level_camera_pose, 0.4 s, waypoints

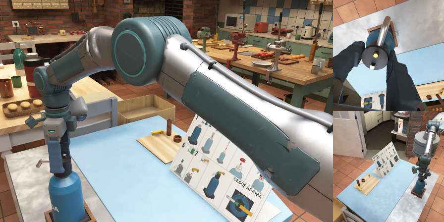R -294 460 680, -1 100 0, -4 0 100, 52. Base. Camera 1496, 1 40 92, 100 -3 0
R426615420499600500496500600052 B500500500

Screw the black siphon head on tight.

R430615420500600500544500590064
